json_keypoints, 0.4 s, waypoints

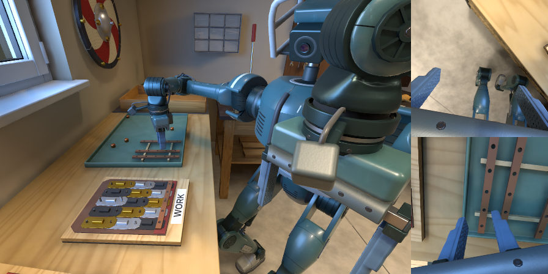R 361 -316 88, -1 1 -100, -24 -97 0, 36. L 415 243 250, 0 0 -100, 0 -100 0, 110. Base. Camera 613 307 455, -52 -72 -46, -82 58 2
{"right": {"points": [362.1, -316.4, 207.8, 367.9, -288.7, 87.9, 354.7, -342.8, 87.7]}, "left": {"points": [414.7, 243.2, 370.3, 414.7, 178.0, 250.4, 414.6, 308.0, 250.2]}, "base": [0.0, 0.0, 0.000]}

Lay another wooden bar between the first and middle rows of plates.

{"right": {"points": [345.3, -359.6, 188.8, 357.5, -334.3, 68.8, 330.3, -382.9, 68.7]}, "left": {"points": [414.7, 243.0, 370.3, 414.8, 177.9, 250.4, 414.7, 307.9, 250.2]}, "base": [-0.1, -0.1, 0.000]}
